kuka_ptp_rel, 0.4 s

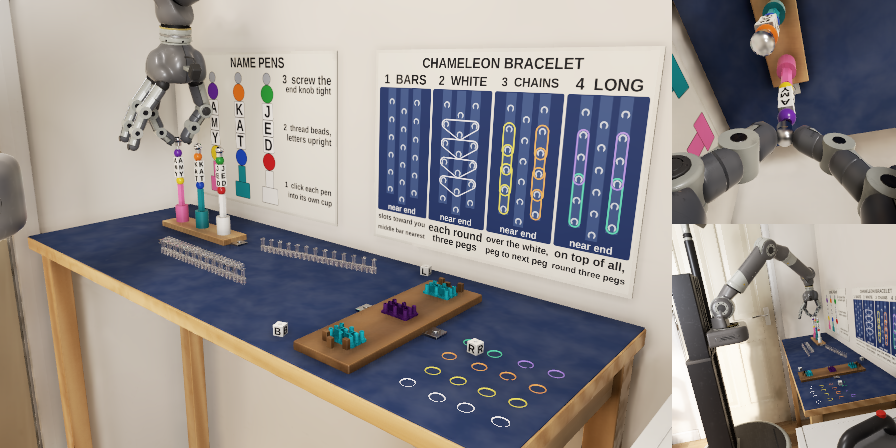R joints 3 41 37 86 -38 63 -138, 648 265 193, 6 14 -99, -92 38 0, 10, tips 0 -17 176, 30 95 176, 0 16 178, -30 96 176. Torso joints 762. Base. Camera -156 -706 336, 78 57 -26, 59 -81 0

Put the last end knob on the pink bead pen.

PTP_REL {A1 -0.15, A2 0.53, A3 -0.19, A4 -0.03, A5 -0.10, A6 -0.53, A7 0.25}
GRIP(0.0)
